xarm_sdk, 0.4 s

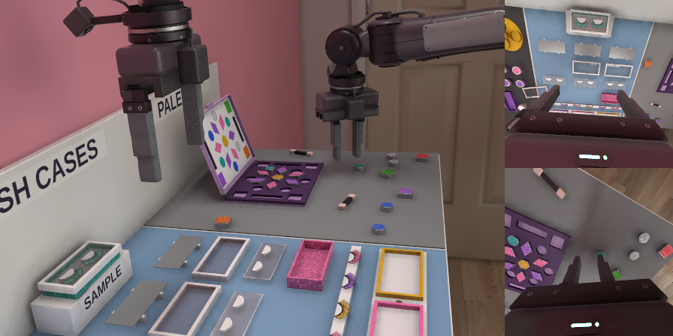R 344 -293 41, 1 0 -100, -86 -51 -1, 31. L 469 201 209, 0 0 -100, 0 -100 0, 110. Base. Camera 212 715 391, 29 -89 -35, -96 -29 -7
right.set_servo_cartesian([343.8, -293.3, 41.2, -179.7, -0.3, -59.6])
right.set_gripper_position(237)
left.set_servo_cartesian([468.9, 201.5, 208.6, 179.9, 0.1, 0.0])
left.set_gripper_position(850)
base.move(0.0, 0.0, 0.0)

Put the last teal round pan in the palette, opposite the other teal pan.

right.set_servo_cartesian([318.2, -298.0, 34.2, -179.9, -0.2, -59.6])
left.set_servo_cartesian([469.3, 201.5, 208.3, 180.0, 0.1, 0.0])
base.move(0.0, -0.1, 0.0)
